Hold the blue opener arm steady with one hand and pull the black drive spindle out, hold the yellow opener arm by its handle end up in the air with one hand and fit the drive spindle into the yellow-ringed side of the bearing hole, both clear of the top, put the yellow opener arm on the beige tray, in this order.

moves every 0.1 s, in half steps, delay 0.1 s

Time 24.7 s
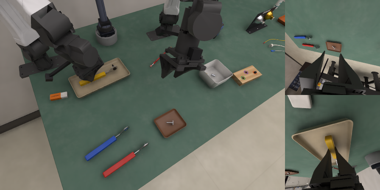C559 R452631348535589529450491586015 L524601329492589455594522526044

R508508498500498496510
R504502498499500497518
R502500497
R500494500
R503476499499500497500
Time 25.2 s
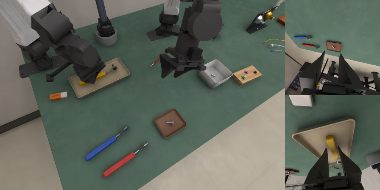C559 R452631348536589529450492586033 L524601329492589455594522526044

R505450496499500495506
R504416493500498493500
R502384489498498492504
R491360488
R474356494503498499500
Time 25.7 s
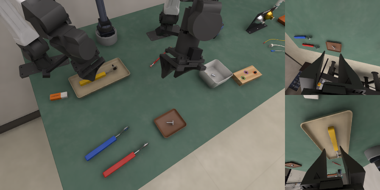C559 R454621346539588527450496587043 L524601329492589455594522526044

R461374503508498507500
R459402511512498512500
R462440517
R468470518512496512503
hold
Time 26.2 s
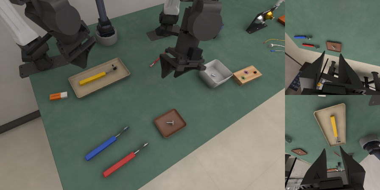C559 R450600344539588527450496587046 L524601329492589455594522526044

hold
hold
hold
hold
hold
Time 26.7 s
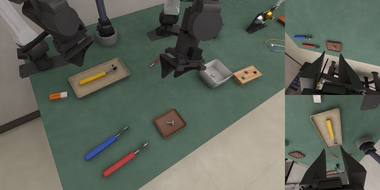C559 R448601345536589529450492586046 L524602329492589455594522526044

hold
hold
hold
hold
hold
